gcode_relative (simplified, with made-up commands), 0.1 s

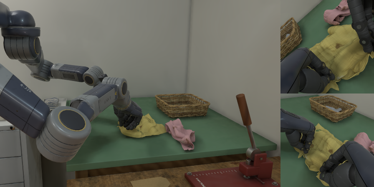R 449 208 53, -26 39 -88, 79 62 4, 0, tips 16 38 125, 22 50 125, 5 48 126, -13 47 122, -27 49 109. L 443 317 18, 5 -5 -100, -99 -12 -5, 0, tips 13 -50 121, 22 -47 125, 5 -51 125, -12 -47 122, -28 -49 109. Base. Camera 471 -773 385, 4 98 -21, 100 -4 2

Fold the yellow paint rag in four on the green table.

T1 G91 G1 X0.0 Y0.0 Z0.0 A0.0 B0.0 C0.0 S0.5
T2 G91 G1 X-1.2 Y1.7 Z4.1
